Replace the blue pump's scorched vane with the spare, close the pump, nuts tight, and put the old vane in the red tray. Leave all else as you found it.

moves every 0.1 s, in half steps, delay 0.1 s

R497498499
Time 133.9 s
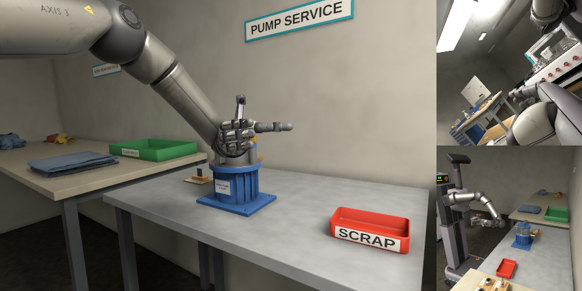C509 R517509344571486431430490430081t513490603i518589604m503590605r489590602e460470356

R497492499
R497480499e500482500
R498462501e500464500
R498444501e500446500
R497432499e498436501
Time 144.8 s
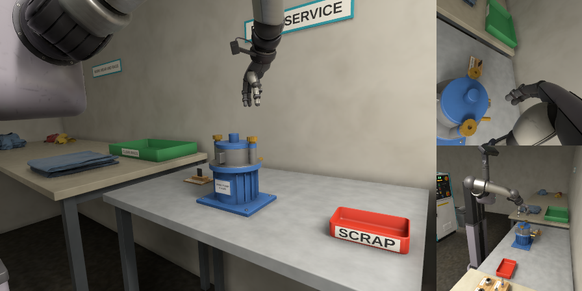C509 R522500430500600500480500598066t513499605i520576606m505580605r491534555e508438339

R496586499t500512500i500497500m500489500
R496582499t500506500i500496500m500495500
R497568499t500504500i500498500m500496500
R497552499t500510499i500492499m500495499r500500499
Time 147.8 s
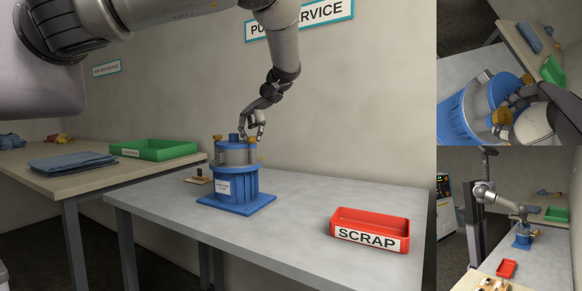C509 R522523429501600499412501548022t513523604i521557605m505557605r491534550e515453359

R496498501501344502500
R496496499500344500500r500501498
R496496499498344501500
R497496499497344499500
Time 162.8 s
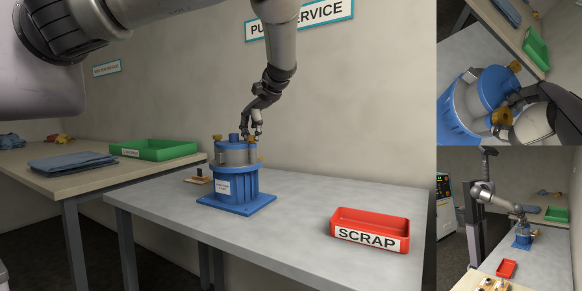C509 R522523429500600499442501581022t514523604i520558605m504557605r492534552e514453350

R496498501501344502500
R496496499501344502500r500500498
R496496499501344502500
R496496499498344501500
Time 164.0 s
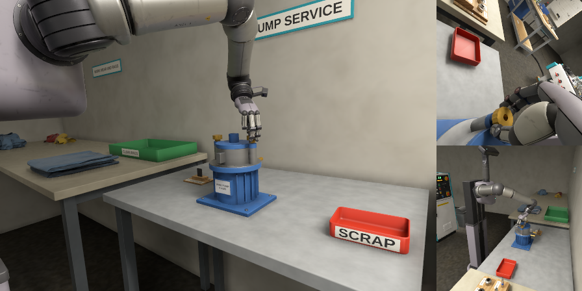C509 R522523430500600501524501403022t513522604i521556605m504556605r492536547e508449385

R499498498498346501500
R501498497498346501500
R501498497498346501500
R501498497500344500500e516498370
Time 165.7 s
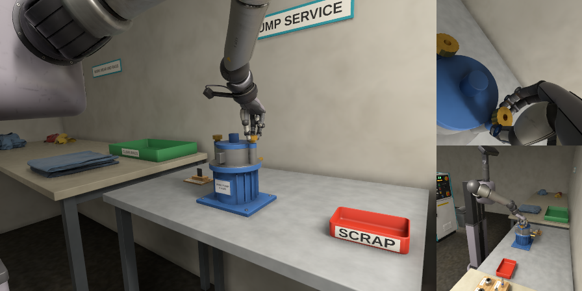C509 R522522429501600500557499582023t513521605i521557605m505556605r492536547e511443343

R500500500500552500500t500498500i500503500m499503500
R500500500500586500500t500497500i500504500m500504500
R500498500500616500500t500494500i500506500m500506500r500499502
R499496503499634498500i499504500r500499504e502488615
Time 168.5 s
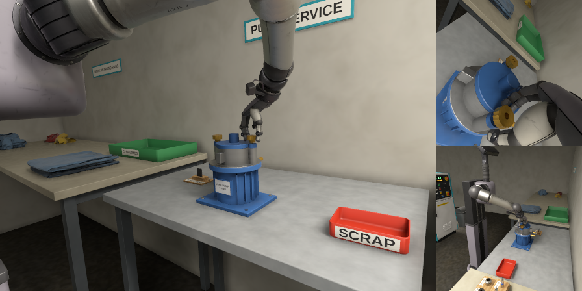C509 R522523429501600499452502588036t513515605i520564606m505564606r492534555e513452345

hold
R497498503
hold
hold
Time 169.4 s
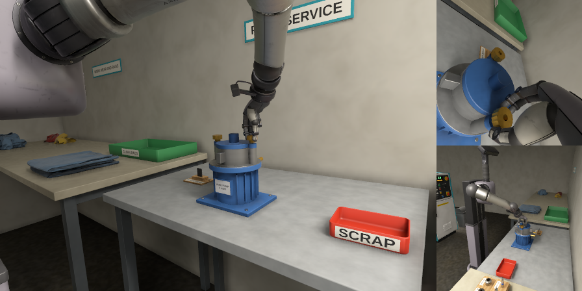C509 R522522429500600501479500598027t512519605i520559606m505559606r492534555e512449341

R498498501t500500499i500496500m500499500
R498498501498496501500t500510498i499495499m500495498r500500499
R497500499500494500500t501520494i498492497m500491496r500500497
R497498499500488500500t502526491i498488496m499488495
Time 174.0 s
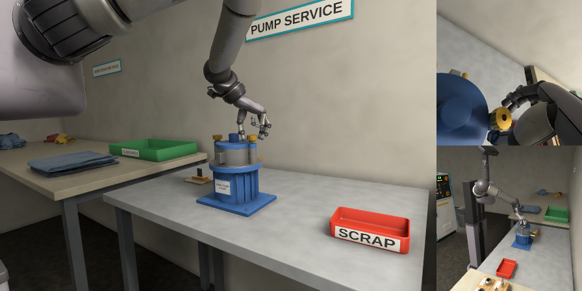C509 R522522429499600500599501514038t513514604i520564605m506564605r492535550e512442360

R496498499499646498500i500499500
R496496501499646498500
R496496501499644498500r500500501
R494498502499644498500
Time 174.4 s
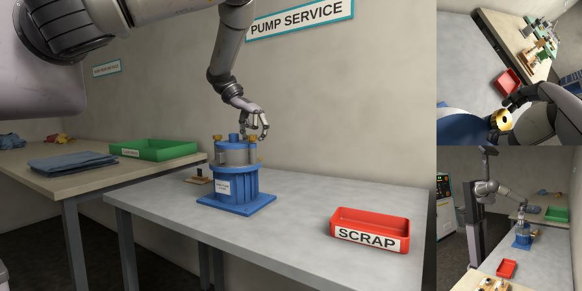C509 R522522429500600501576501435037t513514605i520564605m505564606r492534555e509444378

R494498500500644500500
R496498499500644500500e494532532
R496498499500644500500
R496498501500644500500
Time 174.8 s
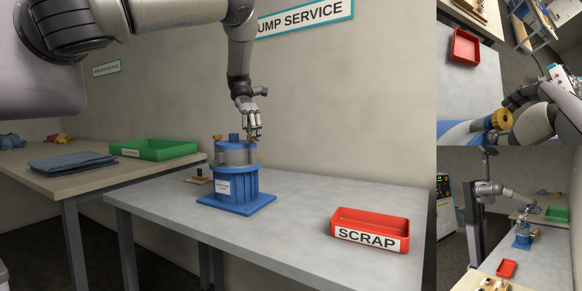C509 R522522429500600501503501400037t513514605i520563605m505564606r492534555e508450386

R496498501500644500500
R498498501500644500500
R497498499500644500500
R497496499500644500500
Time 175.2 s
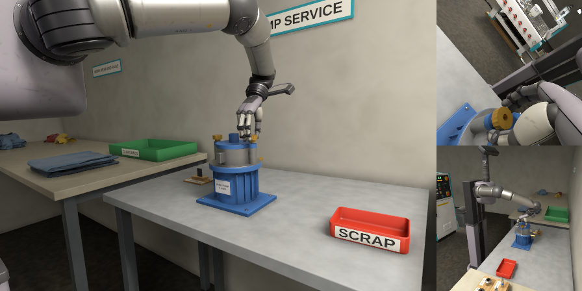C509 R522522429500600501436501423037t513514605i520563605m505564606r492534555e509455384

R497496499500644500500
R496496499500644500500
R496498499501646502500
R496498501501646502500e505490374
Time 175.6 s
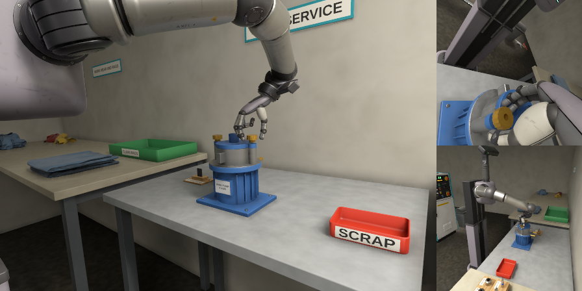C509 R522522429501600500400501505037t513514605i520563605m505564606r492534555e514454369

R496498501501646502500
R496498501501642502500
R496496501503626501500
R496496501503604501500
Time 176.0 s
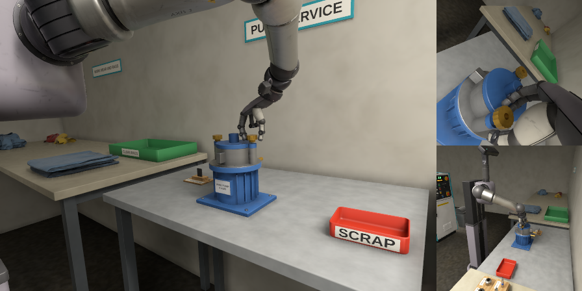C509 R522522429501600499437502578037t513514605i520563605m505564606r492534555e514451349

R497496503504568501500
R497496503
hold
hold
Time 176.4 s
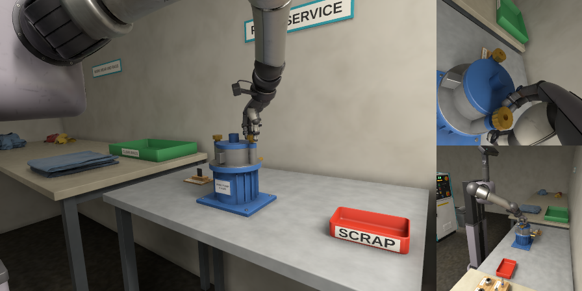C509 R522522429500600501479500598037t513514605i520563605m505564606r492534555e512447342

hold
hold
Rt500506500i500495500m500494500
R498500501498498501500
R498500501498496501500i500495500m500494500
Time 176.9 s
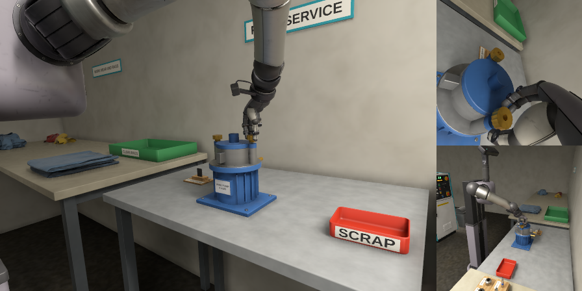C509 R522522429500600501480499598032t513517605i520561605m505561606r492534555e511447342

Rt500505500i500495500m500494500
R498498501500496500500t500505500i500495500m500494500
Rt500504499i499498500m500497499
R497500499500494500500t501514496i499495498m500494497r500500498
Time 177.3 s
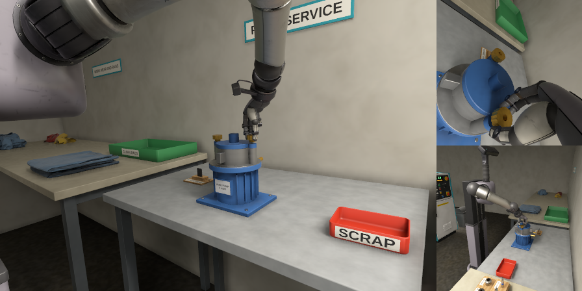C509 R522522430500600500478500597025t513520605i520557606m505557606r492534555e512447343

R497500499500488500500t502522492i498490497m500490495
R498498501500466500500t502524491i499488496m500488494r500500497
R498498501500438500500t502524492i499487497m500487495
R498498501500402500500t501523492i498487496r500500498
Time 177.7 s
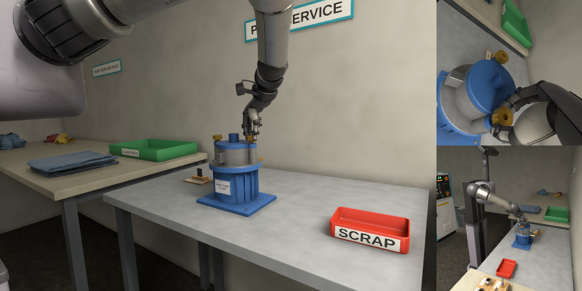C509 R522522429500600500471500596022t513522604i520557605m505557605r492534553e512448343

R496496501500372500500r500500498
R496496501503354501500r500500498
R496496501503346501500
R496496499501344502500r500500498
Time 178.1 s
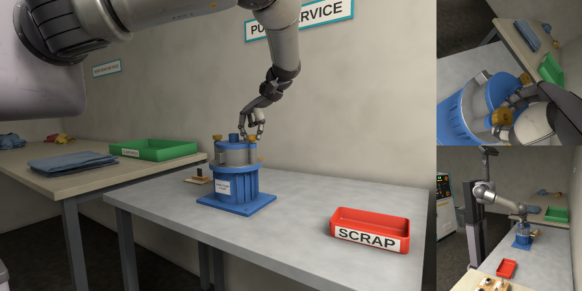C509 R522522429501600499414501550022t513522604i520557605m505557605r492534550e514453355

R496496499501344502500
R496496499500344500500
R497496499500344500500r500501499
R497496499498344501500
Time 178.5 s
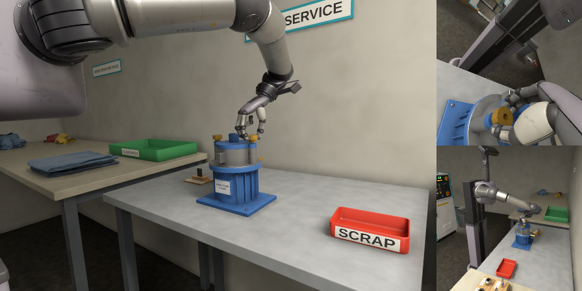C509 R522522429501600501407501464022t513522604i520557605m505556605r492534549e512456376

R497494499498344501500
R497494499498346501500r500501499
R499496498498346501500
R499496498498346501500
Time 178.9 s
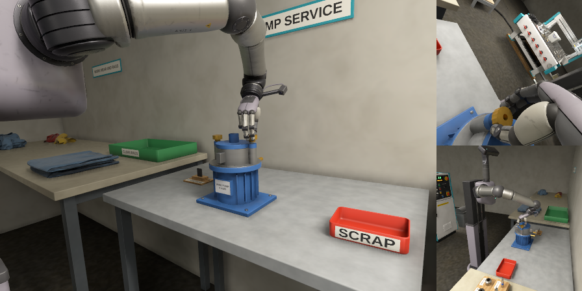C509 R522522429500600501459501409022t513522604i520557605m505556605r492535548e508453386

R499496498500344500500
R499496498500344500500
R499496498500344500500
R499496498500346500500
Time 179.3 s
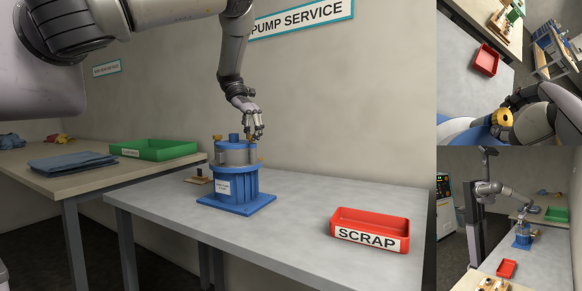C509 R522522429500600500555500417022t513522604i520556605m505556605r492536547e508446383

R499496498500346500500
R499496498500346500500i499489497r500501499
R499498498500344500500
R499498498500344500500
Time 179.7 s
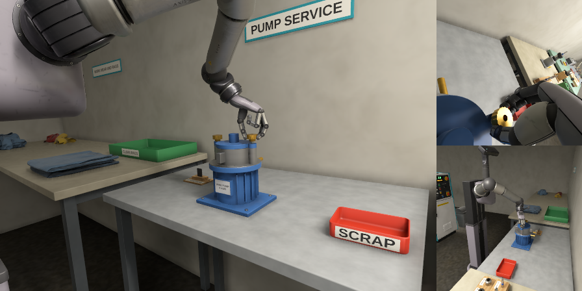C509 R522522429500600500600500490022t512521604i520555605m505555605r492536547e510441369

R497498499500348500500e504522364
R497498499500366500500
R498498501502392499500
R500498500502432499500
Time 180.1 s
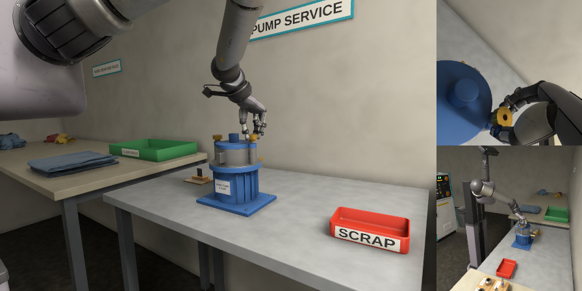C509 R522522429500600499579501561022t513521604i521556605m506556605r492537546e511442348

hold
R500498500503488501500
hold
hold
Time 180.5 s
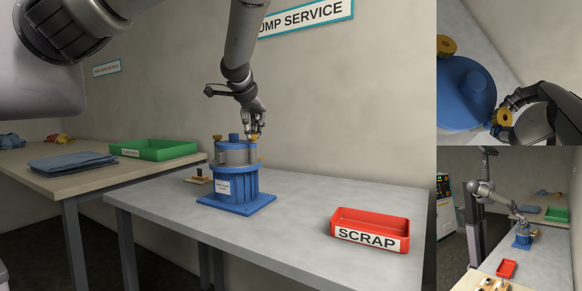C509 R522521429500600500557500582022t513521604i521556605m506556605r492537546e511443343

hold
R498488501
R499476498498502501500
R508468493498508501500
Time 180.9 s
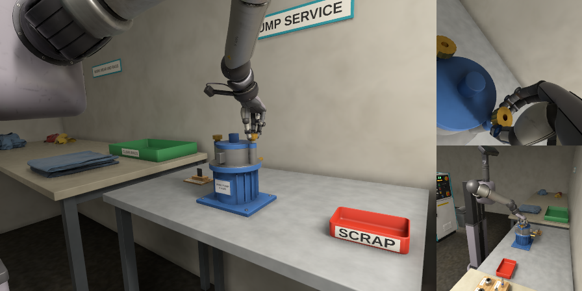C509 R522521429500600501557499582022t513521604i521556605m506556605r492537546e511443342

R518472484500520500500
R522500459500544500500
R518534433500564500500
R504570417499570498500e504550467
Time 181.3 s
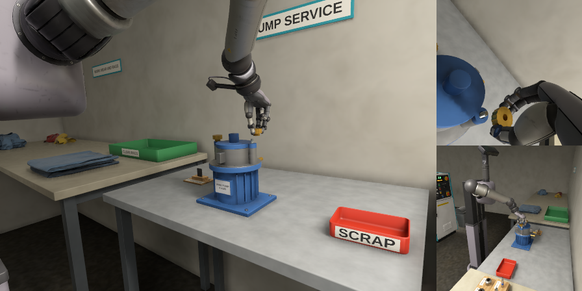C509 R524517427500600500565500576022t513521604i521556605m506556605r492537546e510443340

R488590413499562498500t503525491
R475602418499552498500
R466608421500544500500
R460612425500540500500
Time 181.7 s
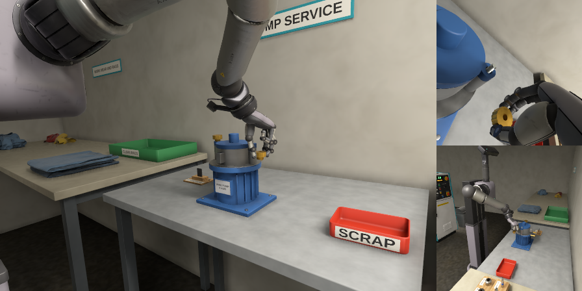C509 R524533411500600500590500544022t513522604i521556605m506556605r492537546e511451335

R457614428500538500500
R457614434499532498500
R460612442502526499500
R466600454502516499500
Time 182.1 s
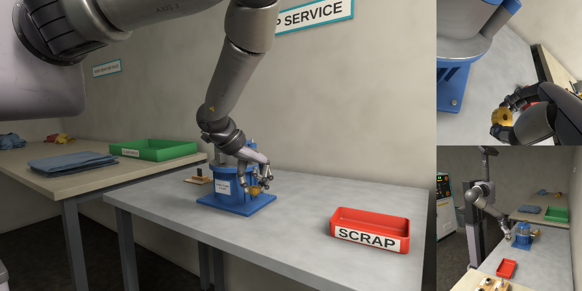C509 R517553399500600500597500525022t513522604i521556605m506556605r492537546e513458339

R475584468
R486562483e505536528
R494544494
R497526499
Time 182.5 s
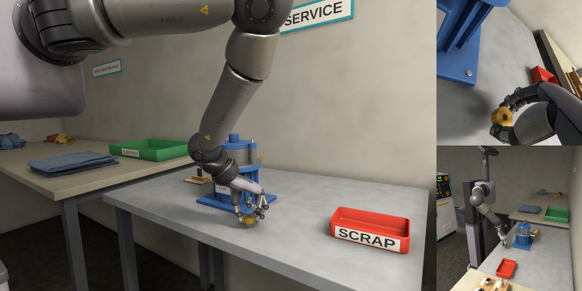C509 R514566394500600500598500520022t513522604i521556605m506556605r492537546e514465346

hold
R498502501
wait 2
Rt501513497i499494499m499494498
Rt500501500i500499500m500499500
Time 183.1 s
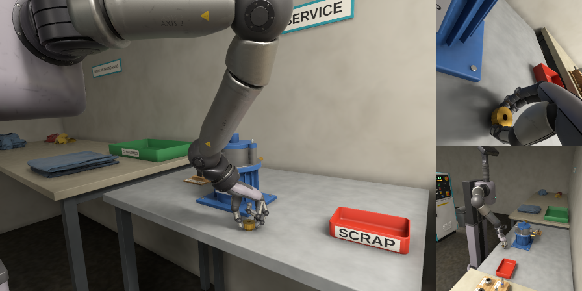C509 R514569394500600500598500520022t513522604i521556605m506556605r492537546e515467347

Rt500498500i500501500m500501500
R498496501t500498500i500503500m501503500
R498482501t500497500i500504500m500504500
R498464501500504500500t500493500i500508500m500508500r500499502
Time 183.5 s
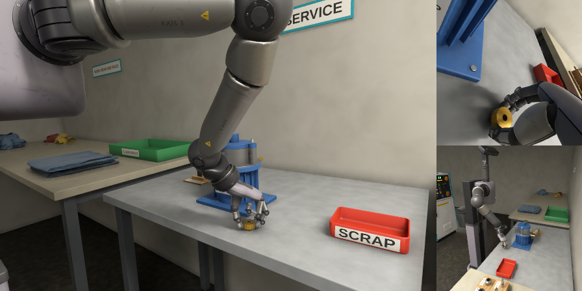C509 R514569394500600500598500520027t513519605i521558606m505558606r492537546e515467347

R496438501500526500500r500499504
R492418501500554500500t500496500i499504500r500499504
R484396503500590500500r500499505
R472382505498616501500r500499504
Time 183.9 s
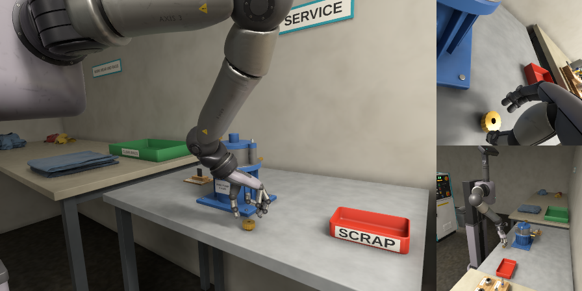C509 R513560394500600501600500507040t513513605i521565606m505565606r492535550e514464344

R461380511498632501500r500499504
R451384518497638499500e506478563
R445394526498640501500e502470571
R442404536498642501500r500500501e496450579
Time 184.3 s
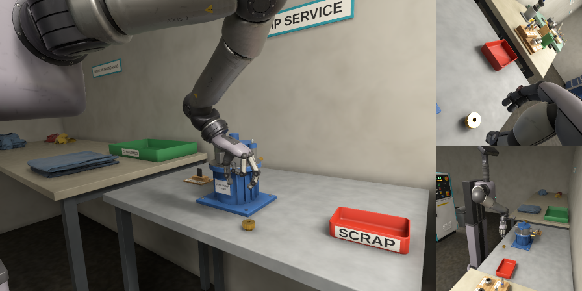C509 R510544395500600501586501450041t513512605i520565606m505566606r492534554e515459350

R445412550498644501500e493448574
R449422561498644501500
R453432574498644501500
R460440583500644500500
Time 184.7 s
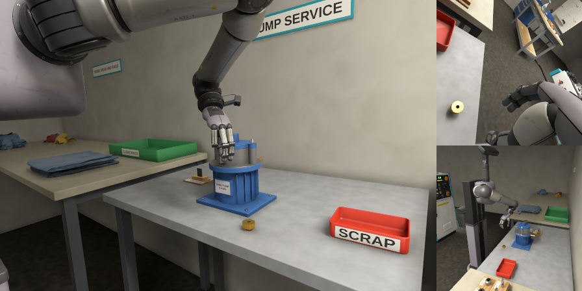C509 R500527402500600501513501401041t513512605i520565606m505566606r492534555e514452362

R469448592500644500500
R476456600500642500500e498502520
R487464607500642500500e501512515
R494472611501642502500
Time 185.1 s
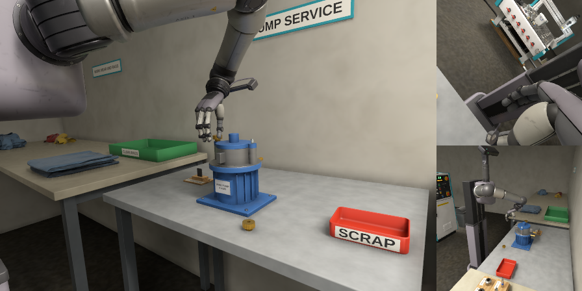C509 R495519414501600500444501417041t513512605i520565606m505566606r492534555e513450367

R503480611501644502500
R508486609500644500500
R512494601502644499500
R515504592502642499500
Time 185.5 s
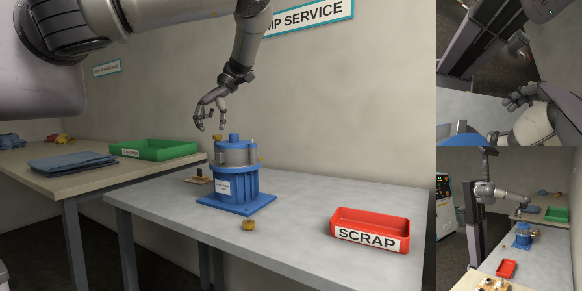C509 R494514432500600500401500484041t513512605i520565606m505566606r492534555e513451368

R516514575502640499500
R514520556502632499500
R509526535502604499500
R504530518504572499500
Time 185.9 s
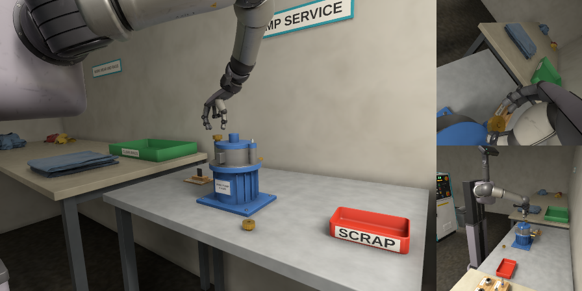C509 R497515446500600499420501560041t513512605i520565606m505566606r492534555e513448364

R500536506502540499500
R499536503
R498528501
hold
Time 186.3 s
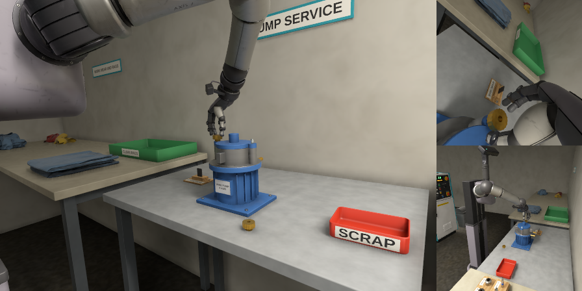C509 R498521450500600500451500587041t513512605i520565606m505566606r492534555e512445364

hold
hold
hold
Rt500505500i500494500m500494500
R498500501500498500500
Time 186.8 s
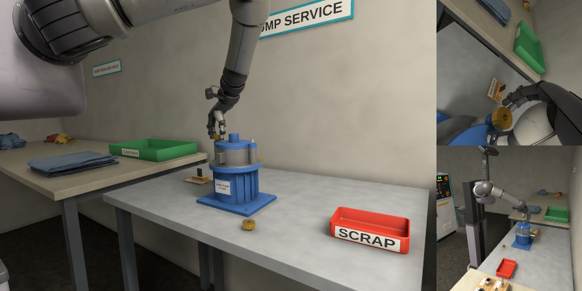C509 R498523450500600500452500588041t513512605i520565606m505566606r492534555e512445365

Rt500505500i500494500m500494500
R497498499500496500500t500505500i500494500m500494500
R496498499t500505500i500494500m500494500
R496498499500496500500t500505500i500499500
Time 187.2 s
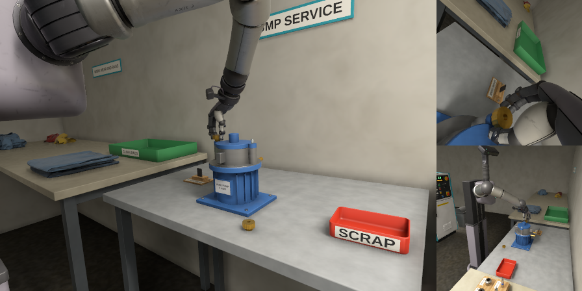C509 R498523450500600500451500587029t513518605i520559606m505559606r492534555e513446365

R497500499500496500500t500501500i500497499m500497499
R497498499500496500500t501512497i499492498m500493497r500500499
R497498499499494498500t502523492i498486496m499487494r500500497
R497498499499488498500t503531487i497482494m499483492
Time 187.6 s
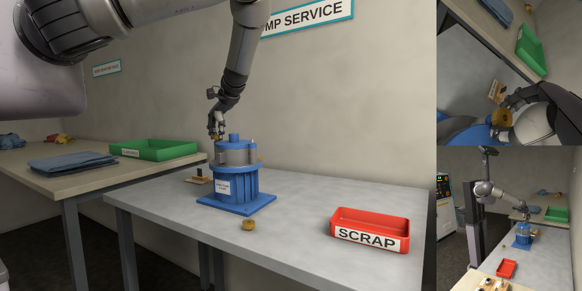C509 R498523450500600500449500586024t513520605i520557606m505557606r492534555e513447365

R497498499500466500500
R497498499500438500500i497482494m500483493r500500498
R496498499500402500500r500500498
R496498501500374500500r500500498
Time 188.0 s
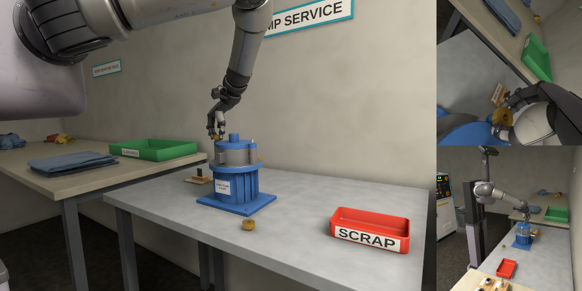C509 R498523450500600500440500580022t513522604i520556606m504556605r492534553e513450366

R496498499501354502500
R496496499501346502500t502529488r500500498
R496496499501344502500
R497496499501344502500
